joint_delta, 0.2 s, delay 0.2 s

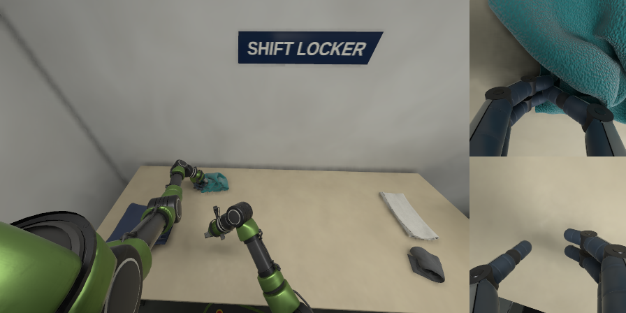R joints -44 9 106 39 -93 102, 385 171 932, 19 17 -97, 60 -80 -2, 40, tips 0 -29 146, 12 28 147, -12 28 147. L joints 26 41 36 49 -78 82, 676 397 818, 8 -11 -99, 48 -87 13, 0, tips 0 3 140, 12 -2 143, -12 -8 145. Torso joints 658. Base. Head 15 42. Camera 114 23 1670, 72 19 -67, 26 -97 0

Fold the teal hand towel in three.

R500500500500500500500t500500500i500500500m500500500 L491463585472486534501t500485491i500510494m500516493 E501500
